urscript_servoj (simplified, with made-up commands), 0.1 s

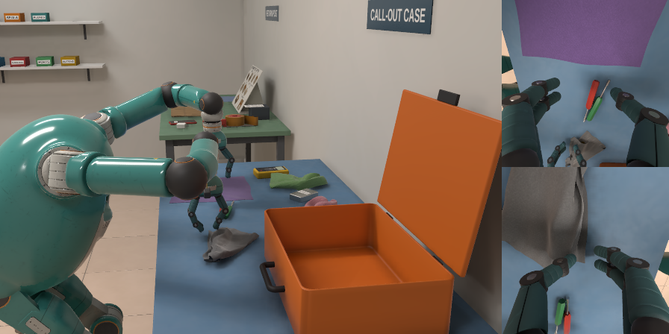R joints 111 62 -69 121 -86 91 84, 431 -115 835, 0 -1 -100, -100 0 0, 26, tips 0 -22 145, 12 20 147, -12 21 146. L joints 126 70 -78 113 -74 90 71, 470 153 904, 0 0 -100, 100 1 0, 74, tips 0 46 145, 12 -45 147, -12 -45 147. Torso joints 343. Base. Camera 346 -1591 1419, 13 95 -27, 99 -14 -1
right: servoj([1.9378, 1.0883, -1.2099, 2.1107, -1.4929, 1.5953, 1.4681])
right: rq_move(203)
right: set_thumb([0.000, -0.022, 0.145])
right: set_index([0.012, 0.020, 0.147])
right: set_middle([-0.012, 0.021, 0.146])
left: servoj([2.1950, 1.2289, -1.3672, 1.9678, -1.2946, 1.5658, 1.2413])
left: rq_move(104)
left: set_thumb([0.000, 0.046, 0.145])
left: set_index([0.012, -0.045, 0.147])
left: set_middle([-0.012, -0.045, 0.147])
set_torso([0.343])
set_base([0.000, 0.000, 0.0000])

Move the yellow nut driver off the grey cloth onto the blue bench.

right: servoj([1.9219, 1.0841, -1.2184, 2.1128, -1.5143, 1.5845, 1.4694])
right: rq_move(202)
right: set_thumb([0.000, -0.023, 0.146])
right: set_middle([-0.012, 0.021, 0.147])
left: rq_move(103)
left: set_index([0.012, -0.045, 0.146])
left: set_middle([-0.012, -0.045, 0.146])
